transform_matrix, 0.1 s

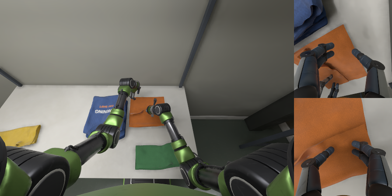R 523 -61 844, 34 -17 -93, -17 -98 11, 43, tips 0 -31 146, 12 30 147, -12 30 146. L 658 92 880, 0 0 -100, 85 -53 0, 44, tips 0 31 146, 12 -30 147, -12 -29 146. Base. Head 0 57. Camera 104 0 1705, 54 0 -84, 0 -100 0
right matrix: 0.925 -0.168 0.340 0.523 -0.117 -0.979 -0.166 -0.061 0.361 0.114 -0.926 0.844; gripper: 0.043; thumb: 0.000 -0.031 0.146; index: 0.012 0.030 0.147; middle: -0.012 0.030 0.146
left matrix: 0.533 0.846 0.000 0.658 0.846 -0.533 0.001 0.092 0.001 0.000 -1.000 0.880; gripper: 0.044; thumb: 0.000 0.031 0.146; index: 0.012 -0.030 0.147; middle: -0.012 -0.029 0.146
base: 0.000 0.000 0.000
head: 0.001 1.000

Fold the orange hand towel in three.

right matrix: 0.925 -0.168 0.341 0.541 -0.117 -0.979 -0.165 -0.061 0.362 0.113 -0.925 0.846
left index: 0.012 -0.031 0.147; middle: -0.012 -0.030 0.146
